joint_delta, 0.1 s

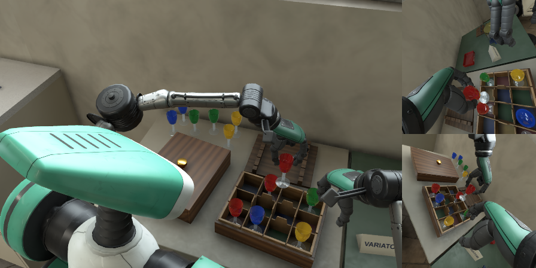R joints 130 93 -81 118 114 -84 -12, 433 -323 245, 0 0 -100, 73 68 0, 53, tips 15 13 124, 24 80 125, 7 81 125, -10 41 66, -21 39 59. L joints 125 5 -89 76 95 -62 23, 551 -176 215, 0 0 -100, -61 79 0, 32, tips 15 -21 124, 24 -67 125, 6 -68 125, -10 -43 56, -22 -42 51. Torso joints 151. Base. Camera -97 -338 880, 62 41 -66, 53 -85 -4

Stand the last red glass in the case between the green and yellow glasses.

R500501500500500500500499t500500500i500500500m500500500l500500500 L504415506447484499531485t501486497i499507498m500506498r500501500l501500500 B500500500
